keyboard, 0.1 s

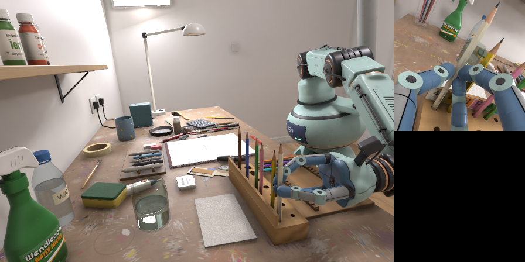R 135 221 340, -100 3 -6, -6 4 100, 4, tips 0 -15 149, 7 3 146, -6 3 147. Base. Camera 328, -2 30 95, 100 7 0

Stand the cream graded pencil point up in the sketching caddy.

> f2 x4
